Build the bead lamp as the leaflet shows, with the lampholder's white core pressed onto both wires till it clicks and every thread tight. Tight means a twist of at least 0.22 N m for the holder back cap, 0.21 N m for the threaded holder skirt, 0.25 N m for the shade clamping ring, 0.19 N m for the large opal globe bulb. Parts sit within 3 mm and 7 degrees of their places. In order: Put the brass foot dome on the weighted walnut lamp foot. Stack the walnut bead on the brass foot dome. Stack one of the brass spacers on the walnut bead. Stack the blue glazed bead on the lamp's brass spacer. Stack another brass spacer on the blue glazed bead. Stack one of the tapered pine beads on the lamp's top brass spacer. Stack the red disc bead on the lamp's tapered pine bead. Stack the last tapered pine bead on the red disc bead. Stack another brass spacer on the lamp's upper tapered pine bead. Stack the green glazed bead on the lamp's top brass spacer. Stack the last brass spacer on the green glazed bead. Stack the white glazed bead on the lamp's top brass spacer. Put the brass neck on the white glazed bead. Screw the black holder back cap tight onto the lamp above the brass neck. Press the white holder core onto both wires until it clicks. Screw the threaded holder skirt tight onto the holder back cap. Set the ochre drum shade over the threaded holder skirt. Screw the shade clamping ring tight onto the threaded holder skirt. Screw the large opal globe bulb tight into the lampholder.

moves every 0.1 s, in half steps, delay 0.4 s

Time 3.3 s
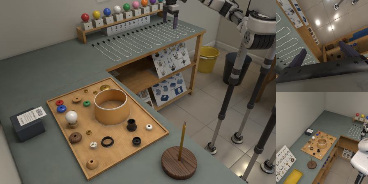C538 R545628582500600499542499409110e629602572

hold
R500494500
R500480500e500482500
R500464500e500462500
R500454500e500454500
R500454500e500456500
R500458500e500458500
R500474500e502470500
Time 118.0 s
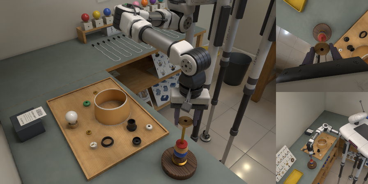C538 R535634375500600500400500509049e486570451

R500536498464500502500
R500540498466500502500
R500540498470500503500
R500536500482500501500
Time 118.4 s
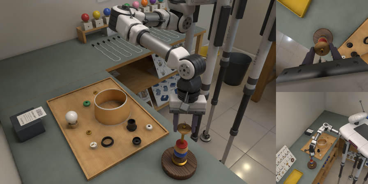C538 R535644374498598478400500509049e479573457

R500532500492500500500
R500526500
R500518500
hold
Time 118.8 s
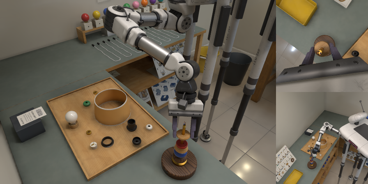C538 R535651374496590456400500509049e475576461

hold
hold
R500500500500500500511
hold
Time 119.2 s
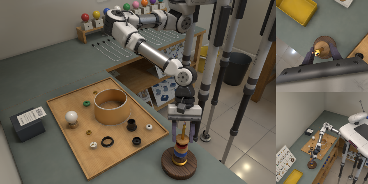C538 R535656374496589454400501509049e475579461

hold
hold
R499494514
R498484538502500500500
R481474565504500500500
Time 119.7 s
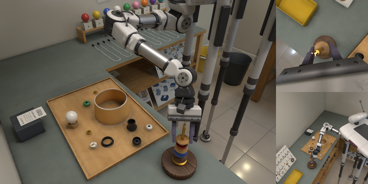C538 R535656374496589454400501509059e475579461

R454468586506500500500
R433468599510500500500
R421472600512500501500
R415476596512500499500
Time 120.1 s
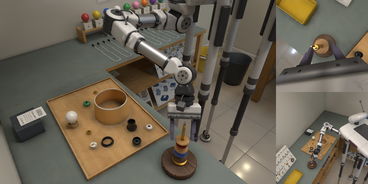C538 R535655378496589455400501509060e473577463

R412478594512500499500
R410480594512500499500
R410484594514500499500
R408490592514500501500
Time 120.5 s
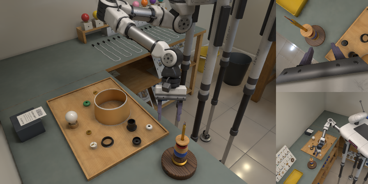C538 R522648397496592460400500509060e465570484

R408496594514500501500
R408504594512500499500
R408510594512500499500
R408518592514500499500
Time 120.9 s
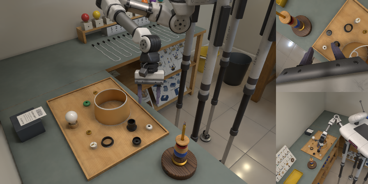C538 R504644417497595468400500509060e462566512

R410524590514500499500
R412532590512500501500
R414538590512500501500
R414542588512500501500
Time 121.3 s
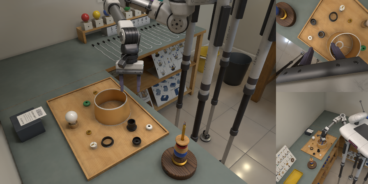C538 R482644439498597477400500509060e466567541

R414548586512500499500
R416552584512500499500
R418554582512502501500
R420560580512502501500
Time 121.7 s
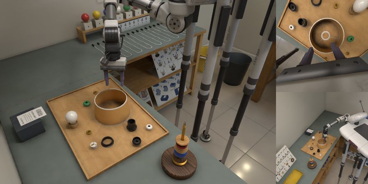C538 R464652458499599486400500509060e471571555

R422566578510500500500
R433568567508500500500
R452564548506500500500
R473554527504500500500
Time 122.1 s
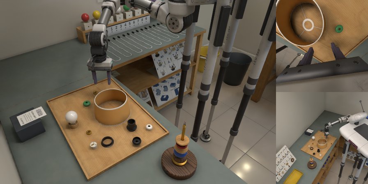C538 R448661474500600493400501509060e473575561

R490540510502500502500
R498526502
R502516500
R500508500
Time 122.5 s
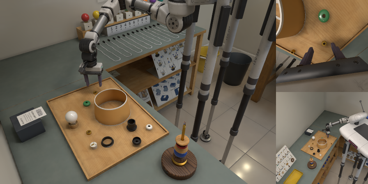C538 R434677489501600499400501509060e473584563

hold
R500500498
hold
hold
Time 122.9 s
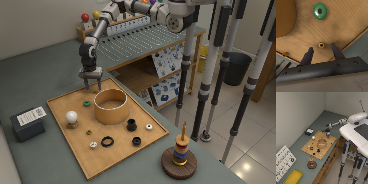C538 R433682490500600500400500509060e472586562

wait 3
R502514500500500500479
R502528500
R502530500
R502524500
R502518500
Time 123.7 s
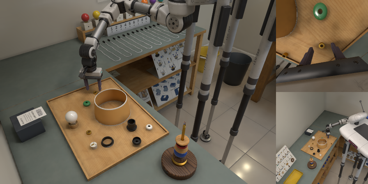C538 R433682489500600500400500509060e472587562

R500512500
hold
R500502500
hold
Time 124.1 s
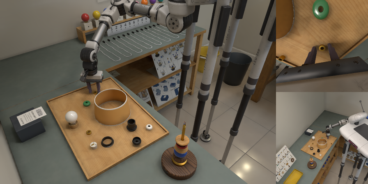C538 R434688489500600500400500509039e471590561

hold
R500500502500500500481
hold
R500500500
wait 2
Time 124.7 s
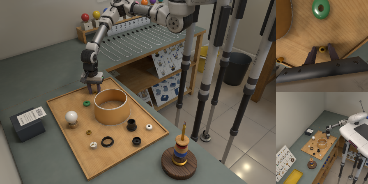C538 R434689489500600500400500509039e471590561

hold
R500496500
R500478500
R500454500500500500495
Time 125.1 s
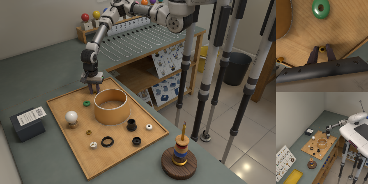C538 R434689489500600500400500509023e471590561

R504422496
R513402489
R538406464
R563424439
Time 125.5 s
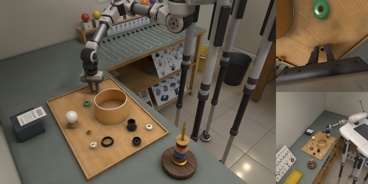C538 R434685489500600500400500509023e472587562

R578440424
R580450420
R584456418
R584460416
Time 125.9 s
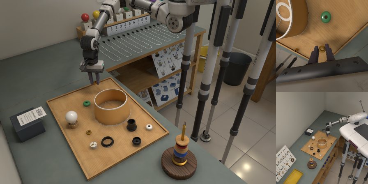C538 R441666482500600500400500509023e473576561

R586462416
R584464416
R586466416e474494421
R586466416e470516419
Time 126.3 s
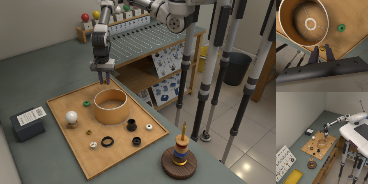C538 R456657467500600500400500509023e471570554

R586468414e474512409
R586468414
R586468414
R586468414
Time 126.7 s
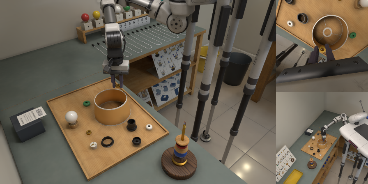C538 R477648447499600500400499509023e464568534

R584468414e503500390
R584470414e505522386
R584470414e515516387
R584470414500500498500
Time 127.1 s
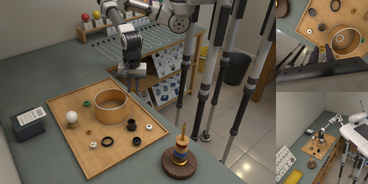C538 R493642431499600500400499509023e462566517

R584470412
R584472410
R580472408
R576474411
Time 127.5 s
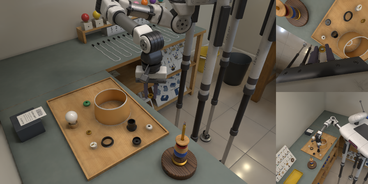C538 R510636412500600501400500509023e464568492

R562480423
R543488436
R520496455
R505502470
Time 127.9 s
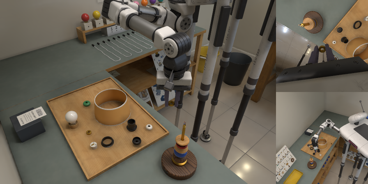C538 R528630393500600501400500509023e474565469

R499504482
R499502488
R498502494
hold
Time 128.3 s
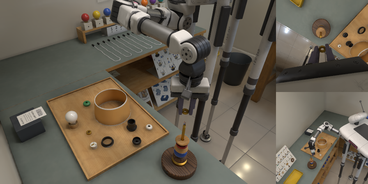C538 R536628380500600501400500509023e484566454

R500500500
hold
hold
hold
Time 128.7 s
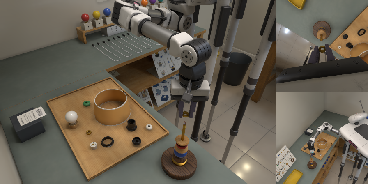C538 R535628379500600500400500509023e485566453

hold
R498502494
R499504486
R499506480
R499508482
R499510486498500500500
R498514492
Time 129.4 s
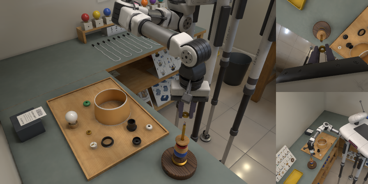C538 R535629377500600500400500509023e486567453

R498518496
R500522498
R500524500
R500526500498500500500
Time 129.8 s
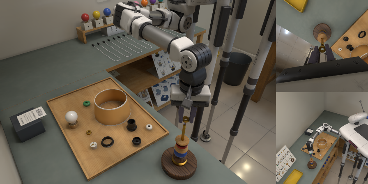C538 R535631374500600500400500509023e487568451

R500534500490500502500
R500544500480500501500
R500540500468500503500
R500534500460500502500
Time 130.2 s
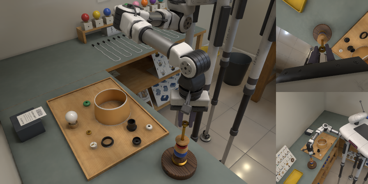C538 R535636374500600499400500509023e486571450

R500530500458500502500
R500530500462500502500
R500530502472500503504
R502526502480500501500
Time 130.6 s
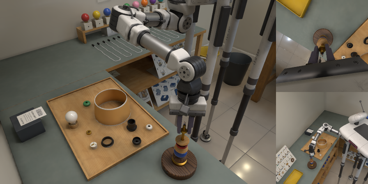C538 R535644374498597477400500509023e480572456

R502524502490500500500
R502520502
R502516502
hold
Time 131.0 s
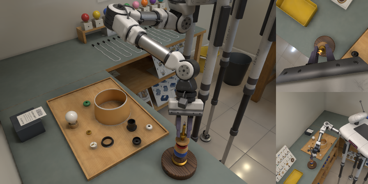C538 R535649374496590457400500509023e476573461

hold
hold
hold
hold
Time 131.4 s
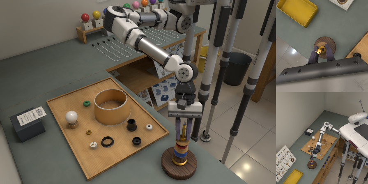C538 R535652374496589454400500509023e475575462

R500500500500500500500
hold
hold
hold
R500500500500500500531
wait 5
R500496508502500500500
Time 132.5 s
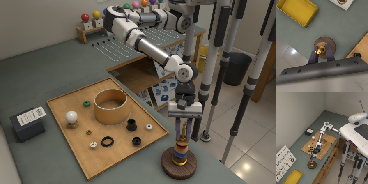C538 R535652374496589454400500509033e475575462

R499488532
R485480557504500500500
R456478578506500500500
R428480587510500500500
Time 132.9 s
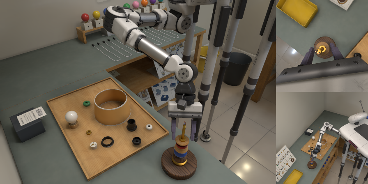C538 R535652374496589454400500509054e475575462

R412484586512500499500
R404488582512500499500
R400490577512500499500
R400492577514500499500
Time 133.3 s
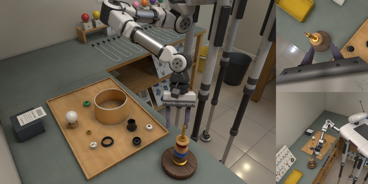C538 R527647389496591458400500509054e468570476

R398494575514500499500
R398498575514500501500
R398502575514500501500
R398504573514500499500
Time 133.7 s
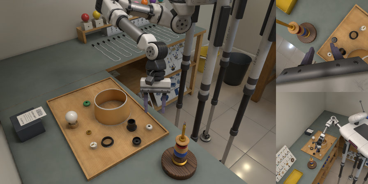C538 R506645406497594466400500509054e462567501

R396508573512500499500
R398512575512500501500
R398514575514500501500
R400518573514500499500
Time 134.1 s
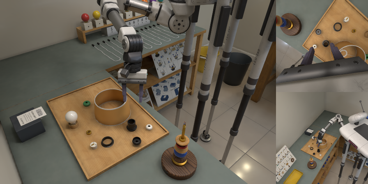C538 R485645422498597475400500509054e462567521

R400522573512500499500
R400526573512500501500
R401530571514500501500
R405538570514502501500
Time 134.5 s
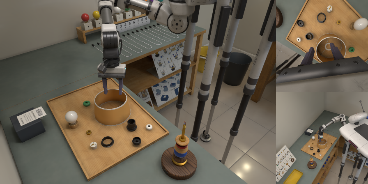C538 R463648438499599484400500509054e464569535

R407548568512502501500
R415562562510500500500
R429580553508500500500
R450590538506500500500
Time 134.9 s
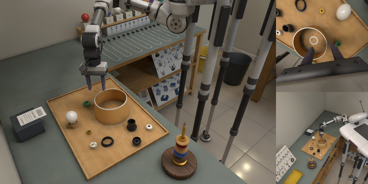C538 R445653452500600492400500508054e465572541

R473584517504500500500
R492566504
R498544500
R500528500
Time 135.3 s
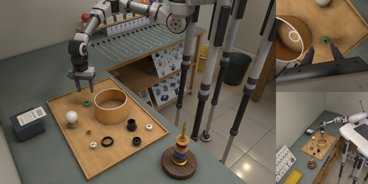C538 R427670465501600499400501509054e463582543

R500516500
R500510500
hold
hold
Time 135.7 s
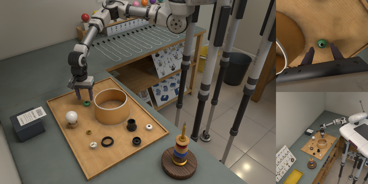C538 R426681466500600500400500509054e462588541

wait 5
R500514498
R502526498
R502528500
R500522500
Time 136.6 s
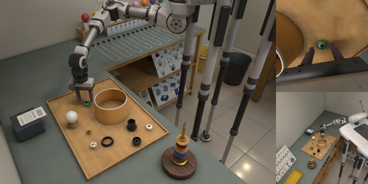C538 R426682466500600500400500509054e462589541

R500518500
R500514500
hold
hold
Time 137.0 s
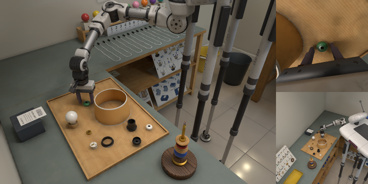C538 R426687465500600500400500509054e461592540

hold
R500500500500500500480
hold
hold
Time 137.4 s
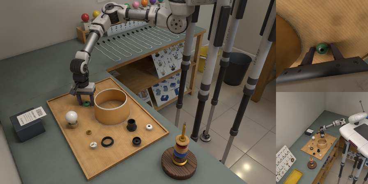C538 R426689465500600500400500509054e461593540

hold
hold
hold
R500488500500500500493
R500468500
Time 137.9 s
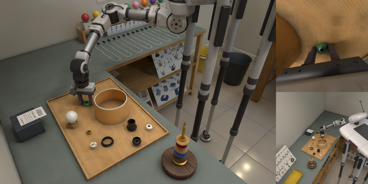C538 R426689465500600500400500509039e461593540

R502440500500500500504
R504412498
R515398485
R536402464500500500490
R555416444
